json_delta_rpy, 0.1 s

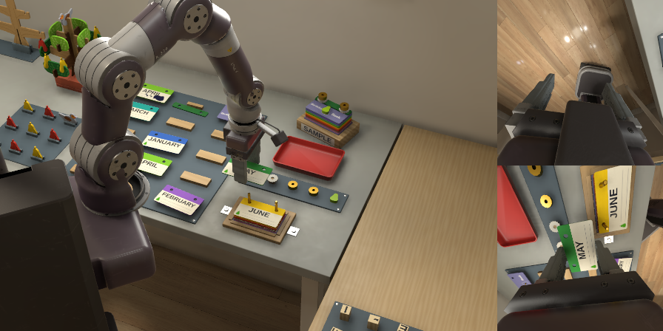R 173 -491 75, 2 -1 -100, -70 71 -2, 55. L 451 236 100, 0 0 -100, 0 -100 0, 94. Base. Camera -987 -95 1235, 69 -24 -69, -35 -94 -3

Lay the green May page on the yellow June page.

{"right": {"position": {"x": -21.9, "y": 1.8, "z": -0.6}, "grip": 0.53}}
